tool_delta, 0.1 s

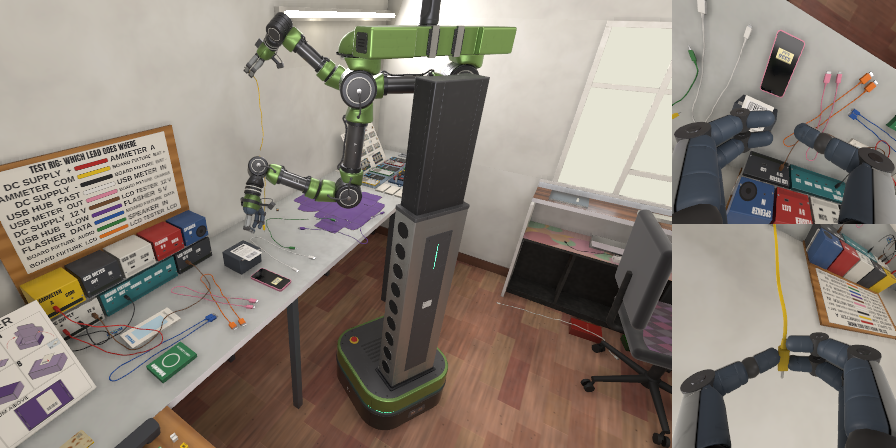R -338 214 1523, -66 75 7, -10 0 -100, 5, tips 0 -12 127, 12 10 130, -12 9 130. L -293 715 1168, 0 100 0, -24 0 -97, 19, tips 0 19 129, 12 -18 131, -12 -18 131. Base. Camera 1757, 1 50 86, 100 -2 0

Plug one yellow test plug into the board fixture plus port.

R476495484500495500495t500504498i500495498m500494497 L500500500500500500499t500500500i500500500m500500500 B500500500
